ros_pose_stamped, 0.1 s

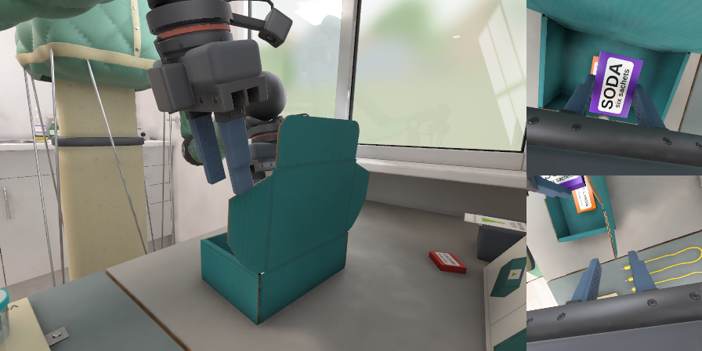R 767 -61 957, -5 29 -96, 100 0 -5, 39. L 686 110 864, 24 0 -97, 0 -100 0, 52. Base. Camera 988 -216 1004, -72 68 -17, 68 73 2
right_pose: {position: {x: 0.7671, y: -0.0605, z: 0.9570}, orientation: {x: -0.703, y: -0.696, z: -0.085, w: 0.122}}
right_gripper: {position: 0.0390}
left_pose: {position: {x: 0.6859, y: 0.1103, z: 0.8639}, orientation: {x: -0.993, y: 0.001, z: -0.122, w: 0.000}}
left_gripper: {position: 0.0524}
base: {forward: 0.0000, left: 0.0000, turn_left: 0.000}

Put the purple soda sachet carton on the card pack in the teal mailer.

right_pose: {position: {x: 0.7668, y: -0.0603, z: 0.9572}, orientation: {x: -0.703, y: -0.696, z: -0.085, w: 0.122}}
left_pose: {position: {x: 0.6857, y: 0.1111, z: 0.8517}, orientation: {x: -0.992, y: 0.001, z: -0.122, w: 0.000}}
left_gripper: {position: 0.0490}
base: {forward: 0.0001, left: 0.0000, turn_left: 0.000}
